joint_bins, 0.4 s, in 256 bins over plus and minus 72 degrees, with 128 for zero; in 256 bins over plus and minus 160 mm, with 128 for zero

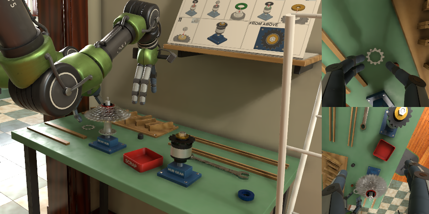R joints -23 21 99 10 -81 167, 584 12 200, 0 0 -100, -79 -61 0, 126, tips 0 -75 146, 12 74 147, -12 74 147. L joints 19 5 91 25 -66 138, 543 339 36, 0 0 -100, 95 -31 0, 47, tips 0 32 145, 12 -32 146, -12 -32 146. Torso joints 733. Base. Camera 50 -757 435, 58 76 -28, 80 -60 5

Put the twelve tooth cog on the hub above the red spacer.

128 128 128 128 128 128 255 128 128 128 128 128 128 128 128 128 130 130 120 136 126 111 95 128 128 128 128 128 128 128 128 128 128 128 128 128
